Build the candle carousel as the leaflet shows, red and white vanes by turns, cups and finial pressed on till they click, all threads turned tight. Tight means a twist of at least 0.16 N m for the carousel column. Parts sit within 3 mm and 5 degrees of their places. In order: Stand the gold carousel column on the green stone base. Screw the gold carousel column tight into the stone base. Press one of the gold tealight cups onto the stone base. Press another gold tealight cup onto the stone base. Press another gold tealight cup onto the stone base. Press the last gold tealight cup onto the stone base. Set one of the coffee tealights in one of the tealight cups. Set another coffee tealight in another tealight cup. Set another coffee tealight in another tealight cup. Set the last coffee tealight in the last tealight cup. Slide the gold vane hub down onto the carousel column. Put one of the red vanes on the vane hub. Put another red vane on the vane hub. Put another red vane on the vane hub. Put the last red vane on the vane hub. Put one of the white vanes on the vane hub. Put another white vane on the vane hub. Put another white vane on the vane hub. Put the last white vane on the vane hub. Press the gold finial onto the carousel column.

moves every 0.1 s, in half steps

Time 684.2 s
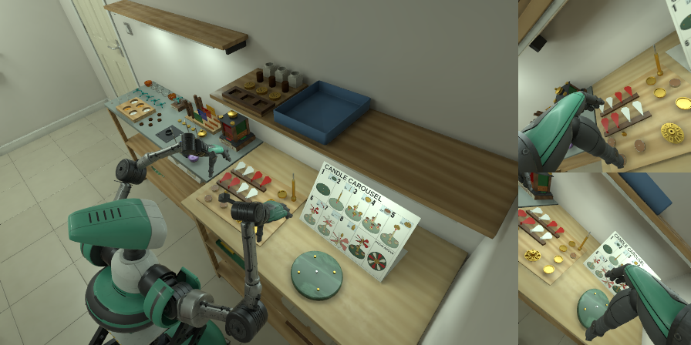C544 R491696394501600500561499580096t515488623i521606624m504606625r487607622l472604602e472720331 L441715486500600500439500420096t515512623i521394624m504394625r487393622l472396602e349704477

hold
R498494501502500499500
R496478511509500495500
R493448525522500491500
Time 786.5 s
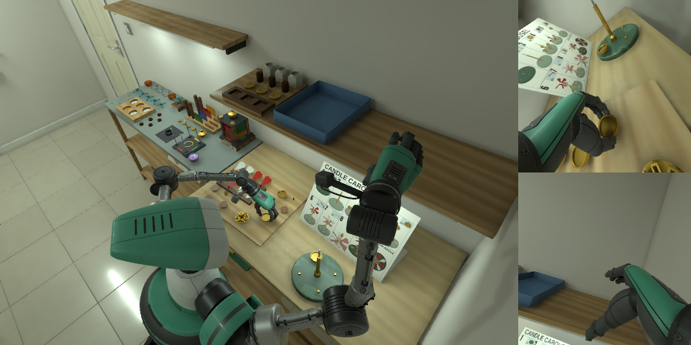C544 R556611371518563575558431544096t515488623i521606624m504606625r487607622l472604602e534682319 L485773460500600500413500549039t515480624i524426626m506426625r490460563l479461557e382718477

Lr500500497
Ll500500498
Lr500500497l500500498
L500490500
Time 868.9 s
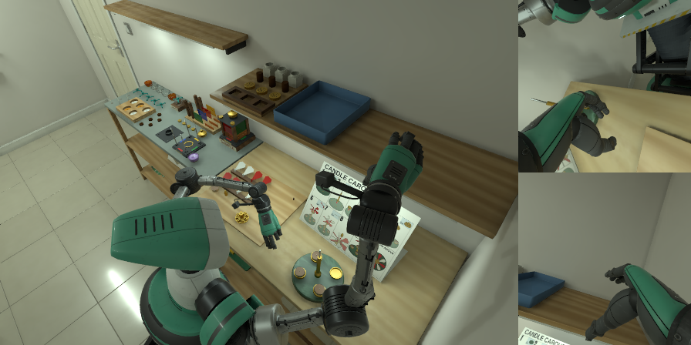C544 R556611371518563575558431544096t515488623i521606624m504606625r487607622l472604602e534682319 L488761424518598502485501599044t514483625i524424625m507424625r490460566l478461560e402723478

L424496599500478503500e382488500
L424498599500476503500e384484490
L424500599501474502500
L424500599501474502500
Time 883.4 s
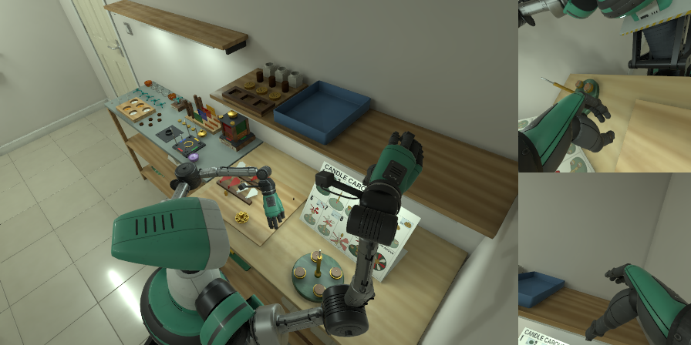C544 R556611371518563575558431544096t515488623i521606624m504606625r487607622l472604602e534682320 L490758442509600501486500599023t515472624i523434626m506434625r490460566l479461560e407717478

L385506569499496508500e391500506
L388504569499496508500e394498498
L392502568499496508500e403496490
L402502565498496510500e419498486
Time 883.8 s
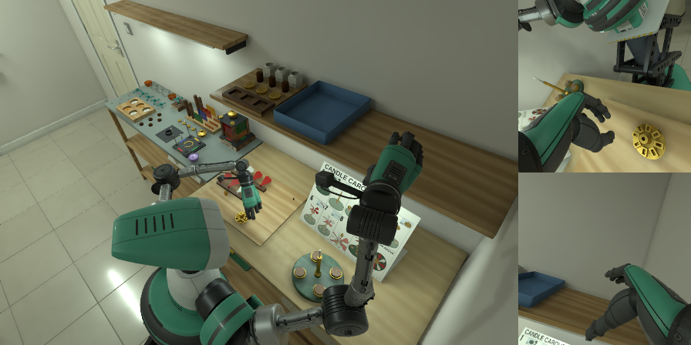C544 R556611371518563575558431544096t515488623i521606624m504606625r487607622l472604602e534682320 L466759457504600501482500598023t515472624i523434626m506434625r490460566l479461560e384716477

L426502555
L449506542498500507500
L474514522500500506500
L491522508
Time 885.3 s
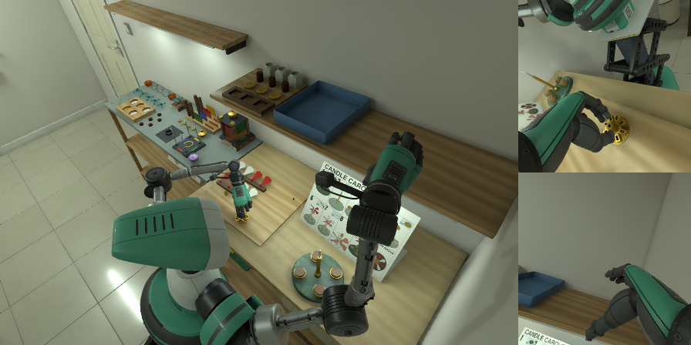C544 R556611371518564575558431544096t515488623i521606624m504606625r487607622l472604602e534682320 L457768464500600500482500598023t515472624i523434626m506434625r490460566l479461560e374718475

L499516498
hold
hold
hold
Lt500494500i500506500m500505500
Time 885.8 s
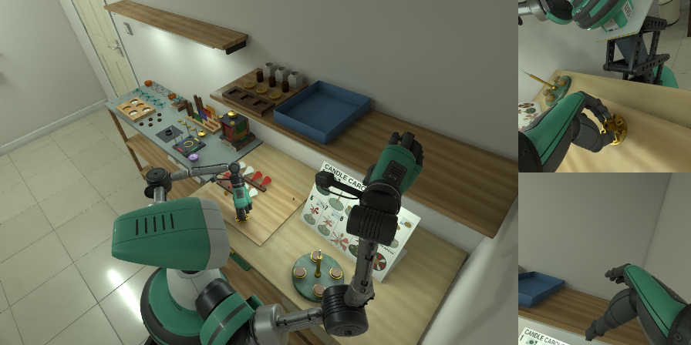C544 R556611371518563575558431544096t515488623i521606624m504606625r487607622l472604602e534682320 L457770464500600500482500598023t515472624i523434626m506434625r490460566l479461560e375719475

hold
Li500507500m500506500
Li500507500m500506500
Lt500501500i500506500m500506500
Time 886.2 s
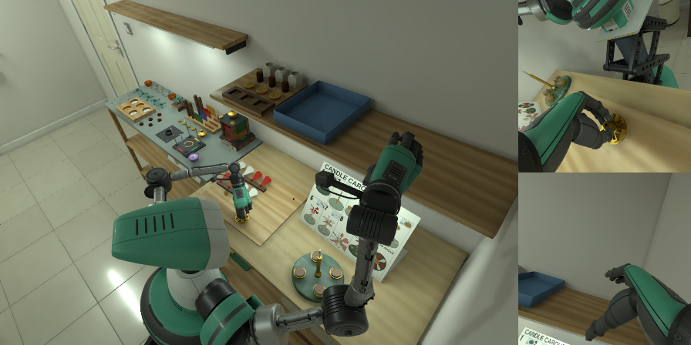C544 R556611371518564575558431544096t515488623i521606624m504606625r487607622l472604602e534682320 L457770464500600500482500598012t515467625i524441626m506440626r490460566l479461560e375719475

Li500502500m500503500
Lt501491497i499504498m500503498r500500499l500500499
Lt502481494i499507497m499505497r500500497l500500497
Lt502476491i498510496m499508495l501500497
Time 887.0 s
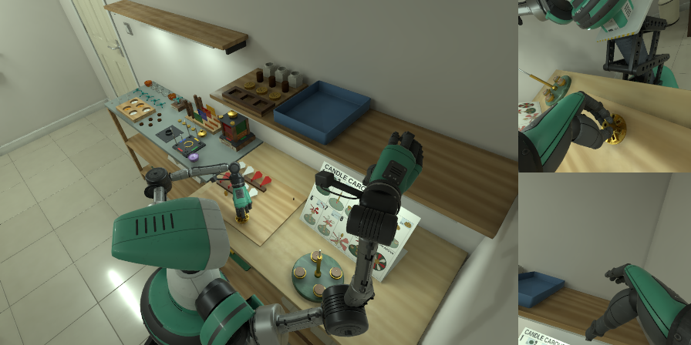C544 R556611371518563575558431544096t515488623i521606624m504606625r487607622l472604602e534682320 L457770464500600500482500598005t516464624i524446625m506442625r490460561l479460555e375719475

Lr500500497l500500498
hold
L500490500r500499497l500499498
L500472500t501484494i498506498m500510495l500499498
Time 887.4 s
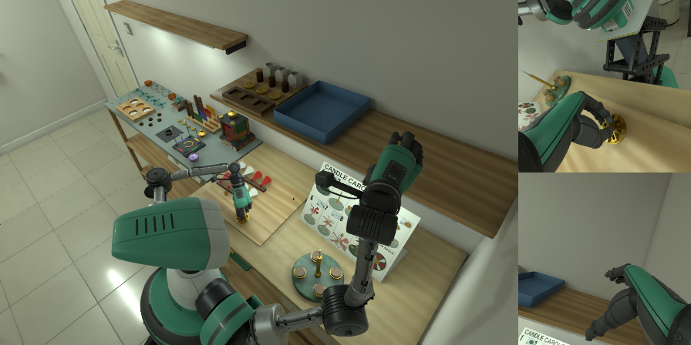C544 R556611371518564575558431544096t515488623i521606624m504606625r487607622l472604602e534682320 L457769464500600500482500598005t516464624i524447625m506442626r490460558l479460553e375719475

L508458493t500487496i498504499m500509496
L518454481500498500500i498504498r499499499l500499499
L538450461t501485495i498506497m499510495e532486509
L559448440t501483494i498507497m499511495r499498499e554484513
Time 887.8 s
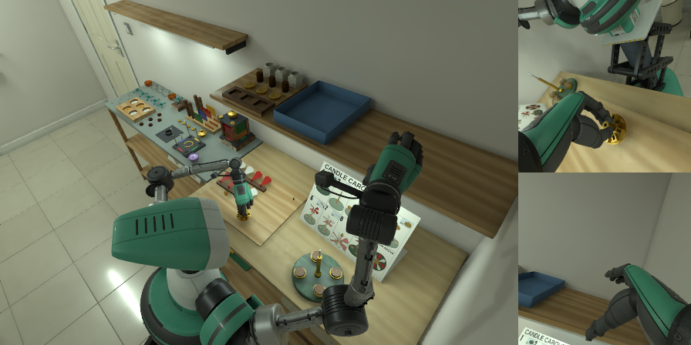C544 R556611371518564575558431544096t515488623i521606624m504606625r487607622l472604602e534682320 L461760460500600500481500598006t516464624i524446625m506441626r490458556l478459551e378717476

L576446425501504502500t501481492i498508497m499512494e577486515
L580448419500508500500e590486511
L582446417500508500500t501480493i498509497m499513494e595482505
L580446419500506500500t501481493e597478498
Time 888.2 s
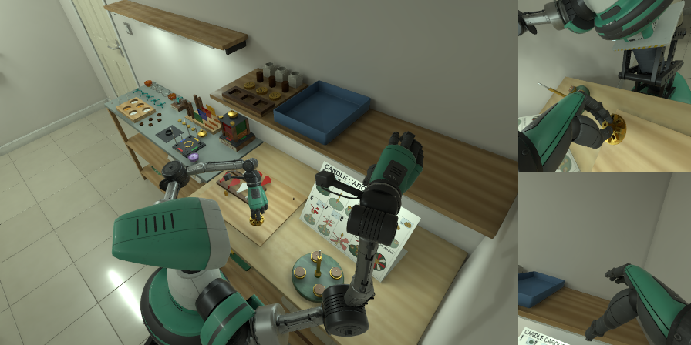C544 R557611371518564575558431544096t515488623i521606624m504606625r487607622l472604602e534682320 L477749444499600500485500599005t516463624i524446625m506441626r490457556l478458551e397713479

L577444418e600474489
L576444420e592472483
L577442418500494497500e588468476
L577442418500486497500e583466470
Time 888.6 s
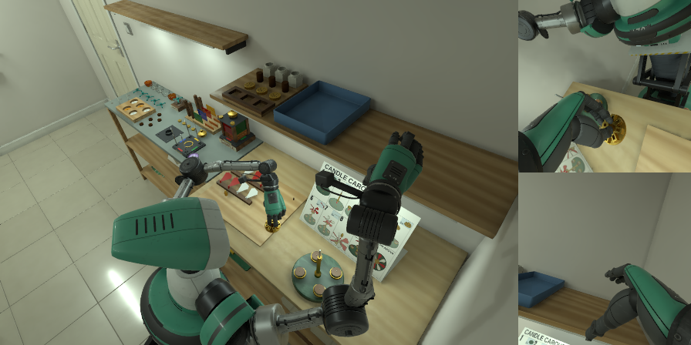C544 R557611371518564575558431544096t515488623i521606624m504606625r487607622l472604602e534682320 L494737426499600501485499599004t516463624i523447625m505442626r490457556l478458551e417707475

L577444418499480498500e576462465
L579446420499474498500e573460459
L582450420500472500500e574462451
L583452419500474497500e570458444
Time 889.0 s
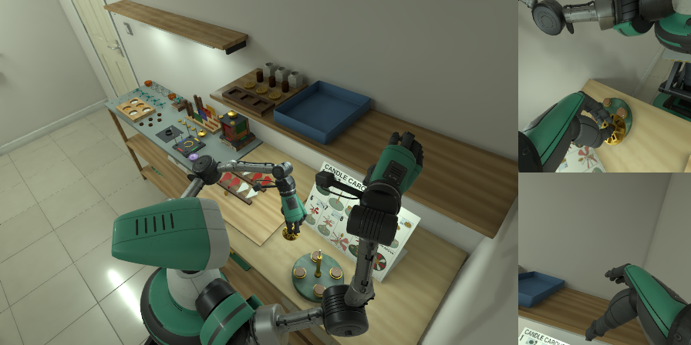C544 R557611371518564575558431544096t515488623i521606624m504606625r487607622l472604602e534682320 L511726409498600500468499595004t516463624i523447625m505442626r490457556l478458551e434699466

L582458420500478497500e565458438
L579466423500480497500t500481493m501514493
L569472434500484497500
L557480450500488497500
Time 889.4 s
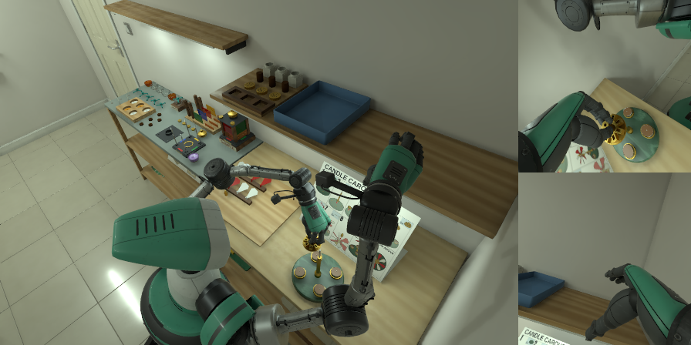C544 R557611371518564575558431544096t515488623i521606624m504606625r487607622l472604602e534682320 L528719392498600501456499590005t516464624i524447625m506442626r490457556l478458551e448692451

L537494470
L516508488
L504514499499498498500
hold
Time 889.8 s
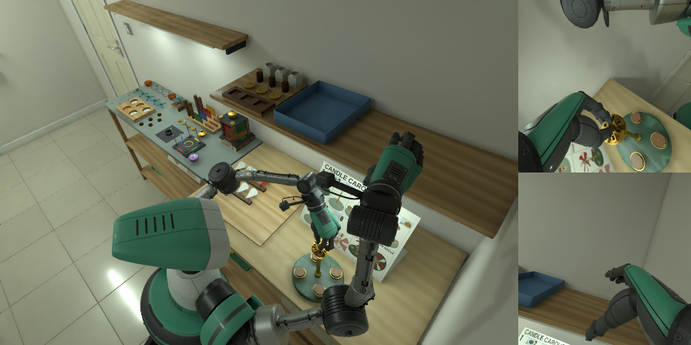C544 R557611371518563575558431544096t515488623i521606624m504606625r487607622l472604602e534682320 L533720387499600500453499588005t515464624i523447625m507442626r490457556l478458551e452692446

hold
Lt500480492i498506497m499513493
hold
hold
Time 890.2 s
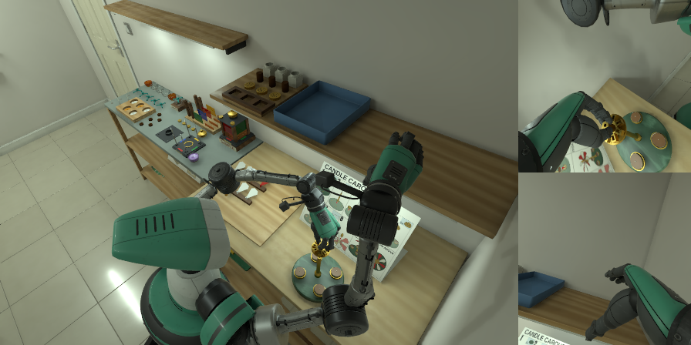C544 R557611371518563575558431544096t515488623i521606624m504606625r487607622l472604602e534682320 L533720388499600500452499588005t514464624i523447625m507441626r490457556l478458551e452692447

hold
hold
hold
L496502498502500499500
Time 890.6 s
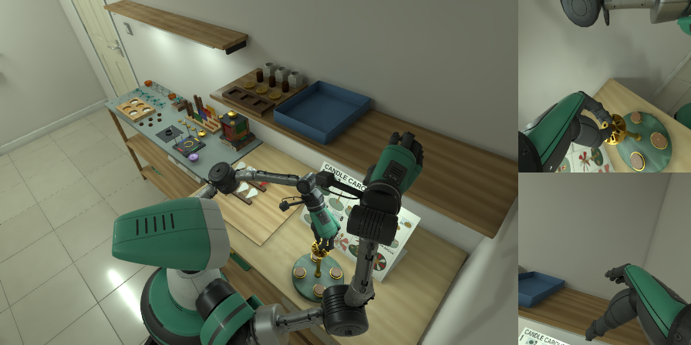C544 R557611371518564575558431544096t515488623i521606624m504606625r487607622l472604602e534682320 L533720388499600500452499588005t514464624i523447625m507441626r490457556l478458551e452692447

L495506497502500496500
L496508498t503480492i499505498m498515492
L498506501e497496503
L498506501
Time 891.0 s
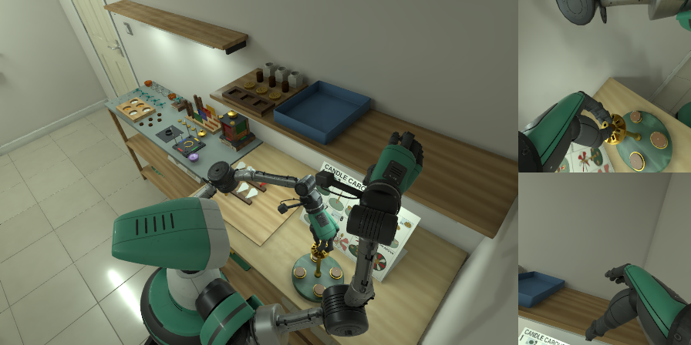C544 R556611371518564575558431544096t515488623i521606624m504606625r487607622l472604602e534682320 L532722388501600501452500588005t515464624i523447625m506441625r490457556l478458551e451692448

L500506500
L499506498
hold
hold
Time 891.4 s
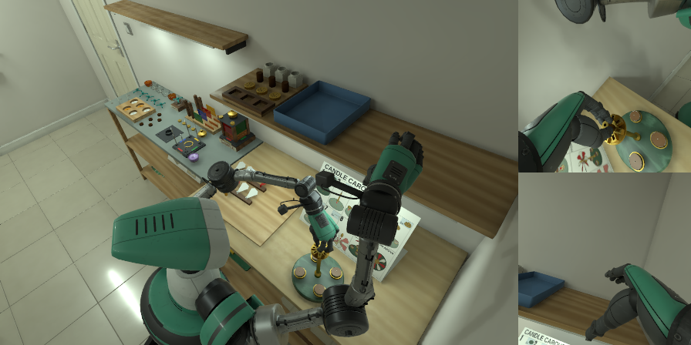C544 R557611371518564575558431544096t515488623i521606624m504606625r487607622l472604602e534682320 L532723388501600501452500588005t516463624i523447625m506441625r490457556l478458551e451693448

hold
hold
hold
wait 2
L499496498
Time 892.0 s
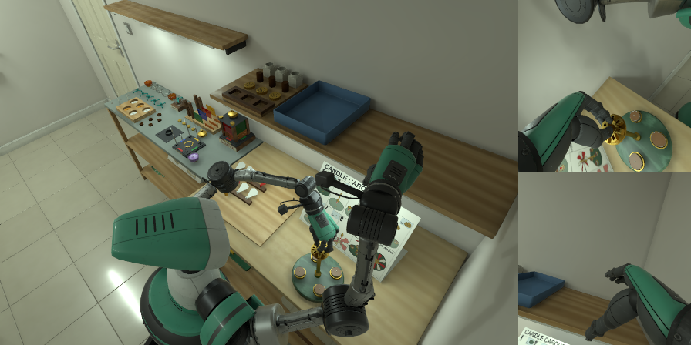C544 R557611371518564575558431544096t515488623i521606624m504606625r487607622l472604602e534682320 L532723387501600501452500588005t516463624i523446625m506441625r490457556l478458551e451693448

hold
Lt500481493
hold
L498502501
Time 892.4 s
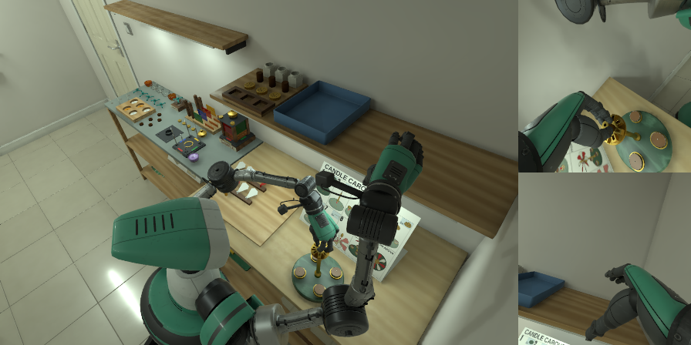C544 R556611371518564575558431544096t515488623i521606624m504606625r487607622l472604602e534682320 L532723387501600501452500588005t515464624i523447625m506441625r490457556l478458551e451692448

L498510501
L500518500
L499524498
L499528498
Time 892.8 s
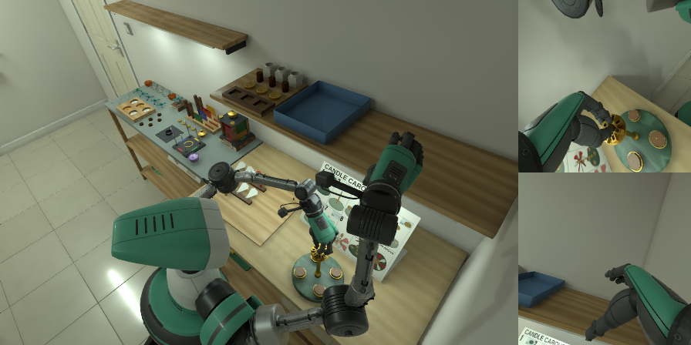C544 R557611371518564575558431544096t515488623i521606624m504606625r487607622l472604602e534682320 L532727388501600501452500588005t515464624i523447625m506441625r490457556l478458551e451694449

L499528498
L499524498
L499516498
L500508500
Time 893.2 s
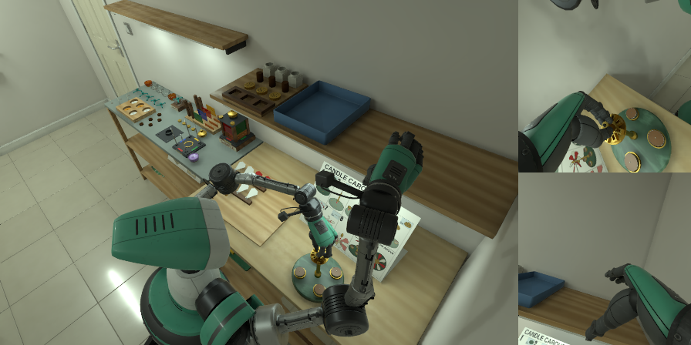C544 R557611371518564575558431544096t515488623i521606624m504606625r487607622l472604602e534682320 L532732388501600501452500588005t515464624i523447625m506442625r490457556l478458551e451697451

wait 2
L499498498
hold
L499500498t500490497i500502500m500508497
L499502498t500499500i500500501m500501500
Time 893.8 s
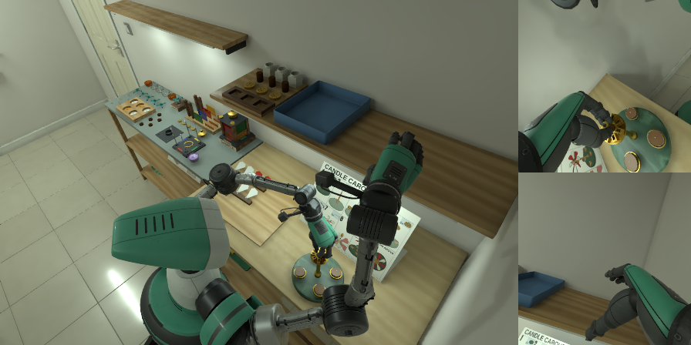C544 R556611371518564575558431544096t515488623i521606624m504606625r487607622l472604602e534682320 L532733388501600501452500588005t515464624i524447625m506442625r490457556l478458551e451697451

Lt500501500i500499500m500499500
L500502500t500501499i500498499m500498499
L500500500t500501499i500497499m500498499
L500498500t500502500i500497500m500497500
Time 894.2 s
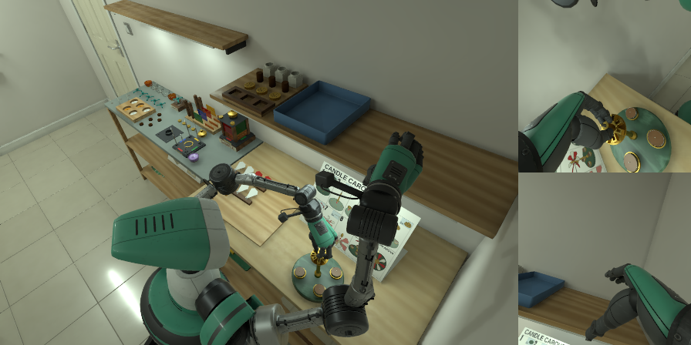C544 R556611371518563575558431544096t515488623i521606624m504606625r487607622l472604602e534682320 L532733388501600501452500588010t515467624i524445625m506439625r490457556l478458551e451698451

L500488500t500507500i500490500m500494500r500501504l501502502
L500478500t500506500m500496500l501503503e500484494
L499470498t500504500i500493500r500502507l500502505e499478493
L499466498i500497501
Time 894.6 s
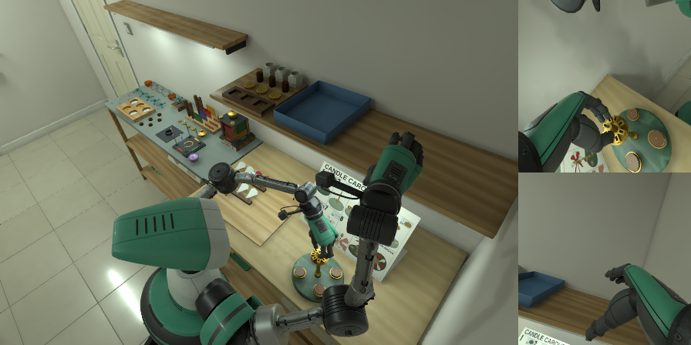C544 R557611371518564575558431544096t515488623i521606624m504606625r487607622l472604602e534682320 L532729388501600501452500588023t515473624i524435625m506434625r490459560l479461554e451695450

L499472498r500499503l501500503
Lt500499500r500500502l501500502
Lr500500502
Lr500501502l500500502
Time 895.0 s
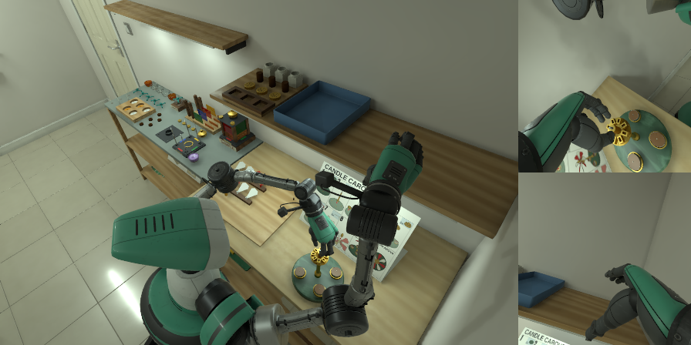C544 R556611371518563575558431544096t515488623i521606624m504606625r487607622l472604602e534682320 L532726387501600501452500588023t515472624i524434626m506434625r490459564l479461558e451694449

L500498500
Lt500501500i500498500
Lt500510502i499488502m499507496
Lt500524502i497474502m499521476
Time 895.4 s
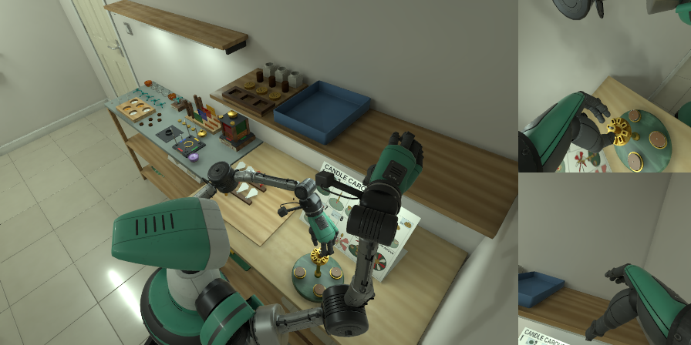C544 R556611371518563575558431544096t515488623i521606624m504606625r487607622l472604602e534682320 L532726387501600501452500588030t515477625i523427627m506439622r490460566l478461559e451694449

Lt500534500i493467499m499522460
Lt500530497i493473496m501513459
Lm501502474
hold
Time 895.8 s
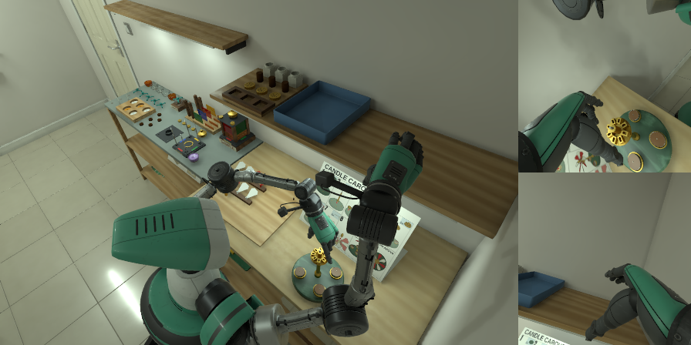C544 R556611371518563575558431544096t515488623i521606624m504606625r487607622l472604602e534682320 L532726387501600501452500588070t515510624i516395624m506457577r490460566l478461559e451694449

Lt500503499m500499496
hold
L495504515502494499500t500495501i499505501m500500499
L486510539503482497500t500489501i499511501
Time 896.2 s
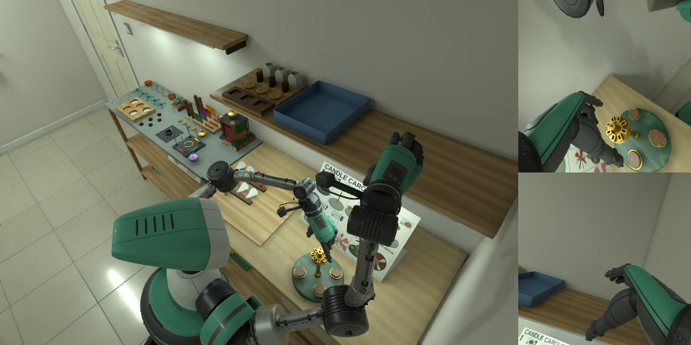C544 R557611371518563575558431544096t515488623i521606624m504606625r487607622l472604602e534682320 L531726390501600502450499586067t515509624i515398625m506456574r490460566l478461559e450694450

L478514572505468493500t500484501i499511501
L475520602506454492500t500487500i500512500e424484565
L474522616506452492500t500488500i500513500e414482560
L471524619506458495500t500487500i500513500e420494552
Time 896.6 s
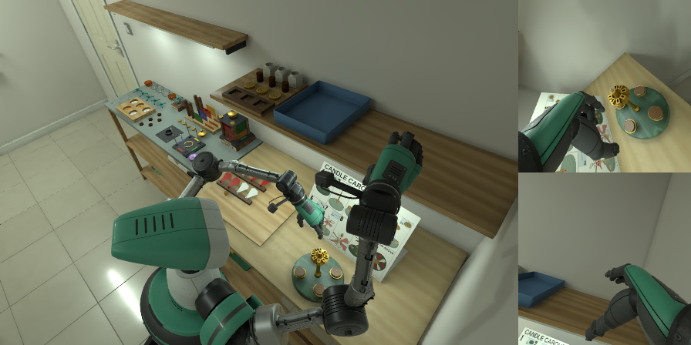C544 R556611371518563575558431544096t515488623i521606624m504606625r487607622l472604602e534682320 L526731411506600507425500566042t515492624i515415625m506456574r490460566l478461559e435691463

L468528618505472496500t500486500i500513500e423508546
L464530617505486496500t500488500i500512500
L457530615506496498500t500491500i500512500
L449532612506502498500t500492500i500512500
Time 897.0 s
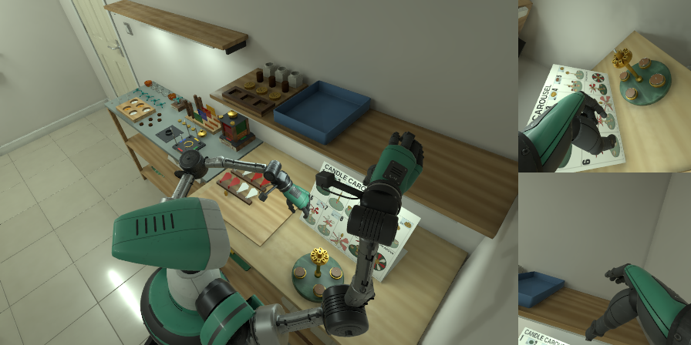C544 R557611371518563575558431544096t515488623i521606624m504606625r487607622l472604602e534682320 L518737436508599511419500559020t515478624i515430625m506456574r490460566l478461559e419695472

L445534610506508498500t500491500i500512500e426534528
L442534607504510499500t500490500i500505500e428530521
L438532605503510500500t500494500i501505500e431530515
L437534604503510500500t500496500i500503500e433532511
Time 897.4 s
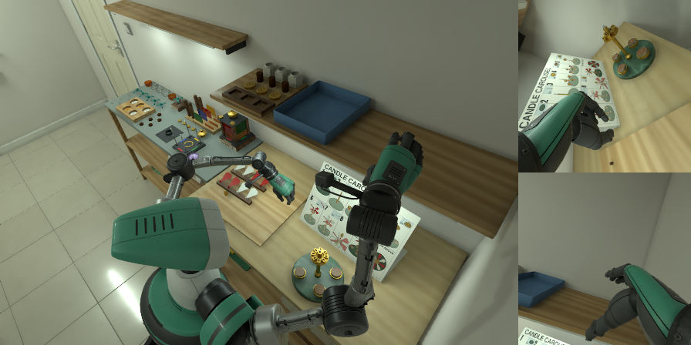C544 R556611371518563575558431544096t515488623i521606624m504606625r487607622l472604602e534682320 L506745460510599513423500564006t515469625i516438626m506456574r490460566l478461559e403703477

L438530605503508497500t500497499i500504499e439526506
L437530606502506499500t501484495i502516495m500500498r500500498l501499499
L435528605503506500500t500497499i500503499m500499500r500500501l501500500
L437528606503506500500t501490497i502510497m500500498r500500499l500500499
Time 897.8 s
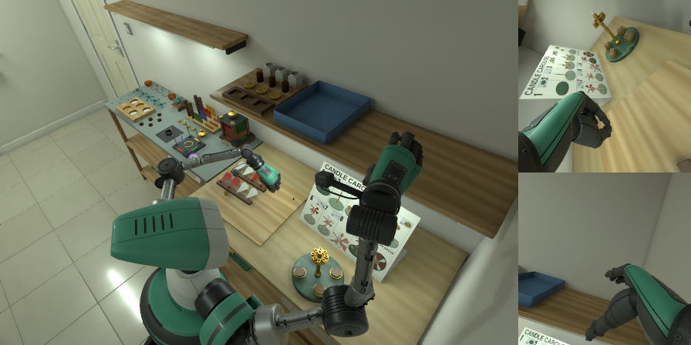C544 R556611371518563575558431544096t515488623i521606624m504606625r487607622l472604602e534682319 L492751482512598514427500568000t515461622i517447624m506456573r490460565l479461559e391709478

L439526607503504497500t500506502i499493502m500500501r500500501l500500501
L444526606l500500501e480510499
L454530593503500500500e490506498
L468532573503498500500
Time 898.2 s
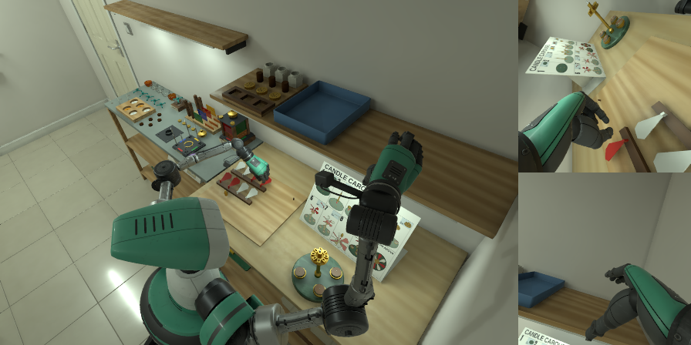C544 R556611371518563575558431544096t515488623i521606624m504606625r487607622l472604602e534682319 L481757504514598515427500569002t515465624i516442625m506456574r490460566l479461560e386712478

L483534544
L493530519
L498522504
hold
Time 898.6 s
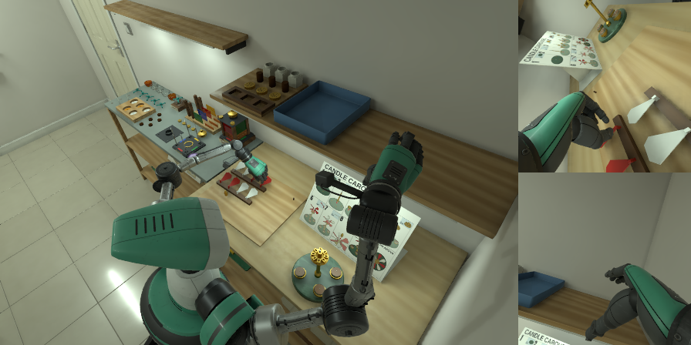C544 R556611371518564575558431544096t515488623i521606624m504606625r487607622l472604602e534682319 L480763508514598515427500568002t515466624i516441625m506456574r490460566l479461560e386714478

hold
hold
L500500500
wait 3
L500514500
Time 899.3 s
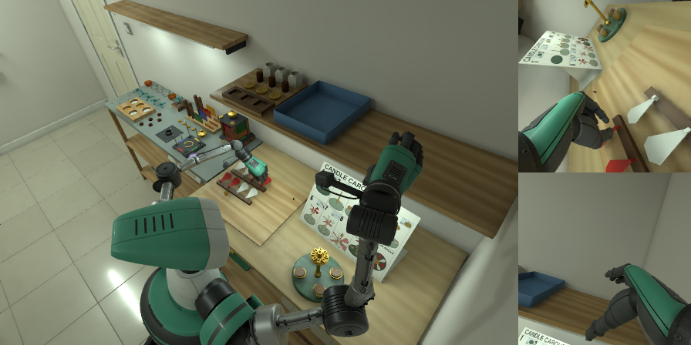C544 R556611371518563575558431544096t515488623i521606624m504606625r487607622l472604602e534682320 L480764508514598515427500568002t515466624i516441625m506456574r490460566l479461560e386714478

L500528500
L499532498502502499500
L499526498
L497514500
